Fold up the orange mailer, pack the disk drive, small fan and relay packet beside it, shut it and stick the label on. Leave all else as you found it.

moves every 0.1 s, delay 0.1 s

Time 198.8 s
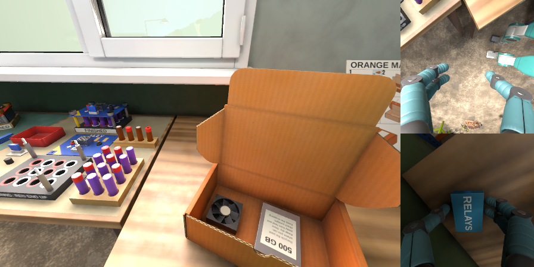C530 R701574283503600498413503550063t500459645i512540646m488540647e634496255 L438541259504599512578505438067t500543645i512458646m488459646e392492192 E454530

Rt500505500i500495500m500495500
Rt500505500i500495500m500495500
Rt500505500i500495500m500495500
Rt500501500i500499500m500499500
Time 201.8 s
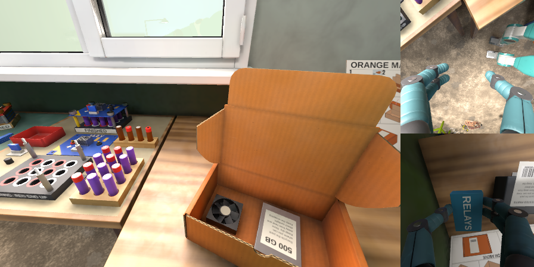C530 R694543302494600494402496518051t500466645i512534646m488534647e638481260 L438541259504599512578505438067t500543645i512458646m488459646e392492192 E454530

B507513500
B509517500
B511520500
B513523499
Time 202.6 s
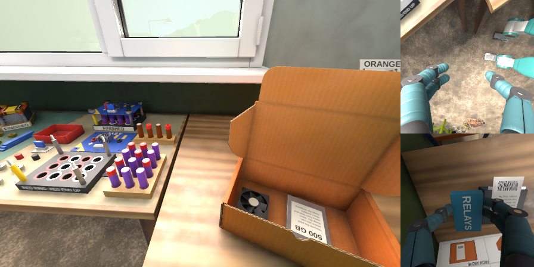C530 R694543302494600494402495518051t500466645i512534646m488534647e638481260 L438541259504599512578505438067t500543645i512458646m488459646e392492192 E454530

B520536499
B520537499
B520537500
B521538500
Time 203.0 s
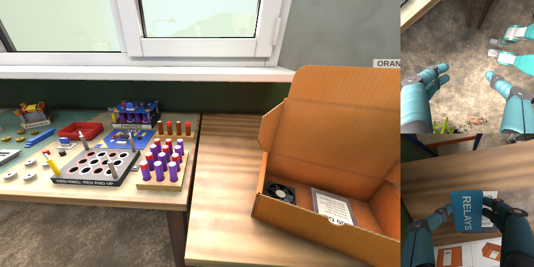C530 R694543302494600494402496518051t500466645i512534646m488534647e638481260 L438541259504599512578505438067t500543645i512458646m488459646e392492192 E454530

B521538499
B520537499
B520535500
B519533500
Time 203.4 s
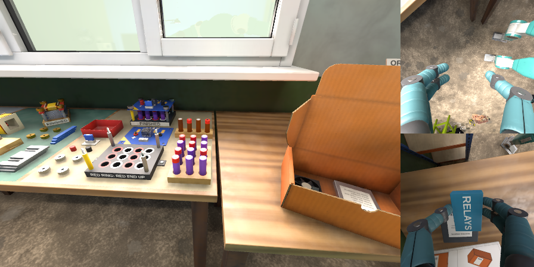C530 R694543302494600494402496518051t500466645i512534646m488534647e638481260 L438541259504599512578504438067t500543645i512458646m488459646e392492192 E454530

B517532500
B516529500
B514526499
B513523499
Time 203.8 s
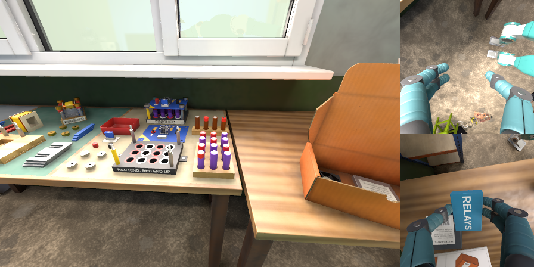C530 R694543302494600494402496518051t500466645i512534646m488534647e638481260 L438541259504599512578504438067t500543645i512458646m488459646e392492192 E454530

B511520500
B508515500
B506511500
B504507500
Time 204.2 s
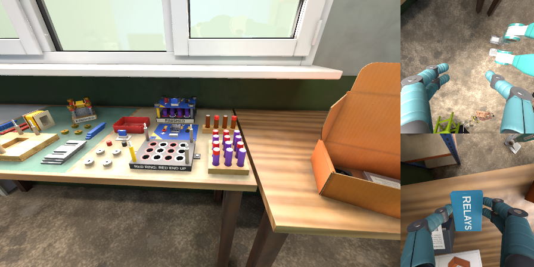C530 R694543302495600494402496518051t500466645i512534646m488534647e638481260 L438541259504599512578504438067t500543645i512458646m488459646e392492192 E454530

hold
hold
hold
hold
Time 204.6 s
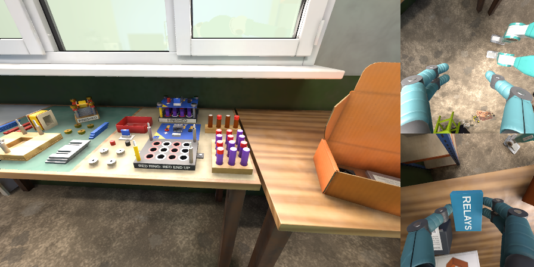C530 R694543302495600494402496518051t500466645i512534646m488534647e638481260 L438541259504599512578504438067t500543645i512458646m488459646e392492192 E454530

hold
hold
hold
hold
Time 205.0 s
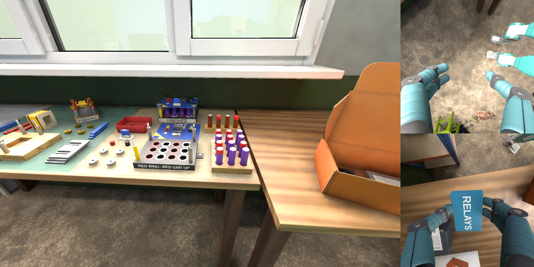C530 R694543302494600494402496518051t500466645i512534646m488534647e638481260 L438541259504599512578504438067t500543645i512458646m488459646e392492192 E454530

R485501495500502500500
R468502490500503499500
R457503486501504498500
R452503486501505499500
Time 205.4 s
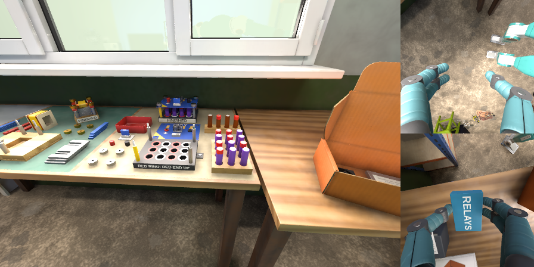C530 R685544299496600494402497521051t500466645i512534646m488533647e637484251 L438541259504599512578505438067t500543645i512458646m488459646e392492192 E454530

R451503486501505499500
R451503487501505499500
R451503486500506500500
R451503487500506500500e483514471
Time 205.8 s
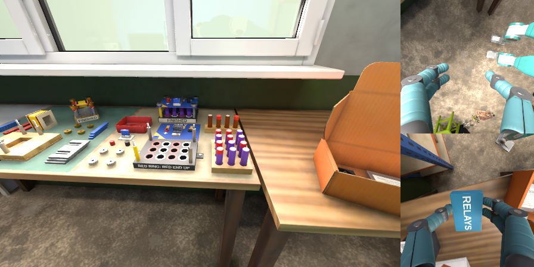C530 R664545294498600496404500529051t500466645i512534646m488533647e631489232 L438541259504599512578505438067t500543645i512458646m488459646e392492192 E454530

R450504490501505499500
R450504495501505499500
R450504502501506499500
R451504509500506499500
